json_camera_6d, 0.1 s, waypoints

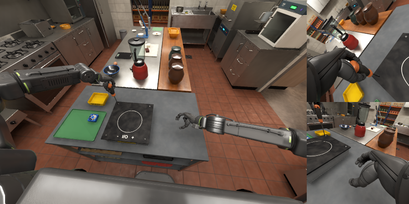R 152 124 601, -52 59 62, -15 -78 61, 44, tips 12 11 104, 20 67 105, 5 68 105, -8 34 55, -18 33 50. L -274 -86 661, -2 64 77, -38 70 -60, 26, tips 14 -18 105, 20 -56 105, 5 -57 106, -9 -36 47, -18 -35 43. Base. Head 6 51. Camera 721, 0 -62 -78
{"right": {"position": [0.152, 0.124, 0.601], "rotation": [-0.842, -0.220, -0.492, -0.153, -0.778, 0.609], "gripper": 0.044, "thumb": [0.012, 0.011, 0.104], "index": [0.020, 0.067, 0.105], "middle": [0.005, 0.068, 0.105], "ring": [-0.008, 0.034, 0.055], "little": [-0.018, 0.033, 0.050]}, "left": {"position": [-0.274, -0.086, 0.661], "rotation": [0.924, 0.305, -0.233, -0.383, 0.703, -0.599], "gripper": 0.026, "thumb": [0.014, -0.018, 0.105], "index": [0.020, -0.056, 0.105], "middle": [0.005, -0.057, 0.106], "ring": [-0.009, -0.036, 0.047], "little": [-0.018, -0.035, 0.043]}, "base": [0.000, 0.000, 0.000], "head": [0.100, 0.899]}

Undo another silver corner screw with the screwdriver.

{"right": {"position": [0.152, 0.124, 0.601], "rotation": [-0.844, -0.218, -0.490, -0.150, -0.780, 0.607], "gripper": 0.044, "thumb": [0.012, 0.011, 0.104], "index": [0.020, 0.068, 0.105], "middle": [0.005, 0.067, 0.105], "ring": [-0.008, 0.034, 0.055], "little": [-0.018, 0.033, 0.050]}, "left": {"position": [-0.275, -0.090, 0.661], "rotation": [0.589, 0.637, -0.497, -0.808, 0.459, -0.370], "gripper": 0.011, "thumb": [0.015, -0.039, 0.099], "index": [0.018, -0.046, 0.102], "middle": [0.005, -0.048, 0.103], "ring": [-0.008, -0.034, 0.048], "little": [-0.018, -0.034, 0.044]}, "base": [0.000, 0.000, 0.000], "head": [0.100, 0.899]}
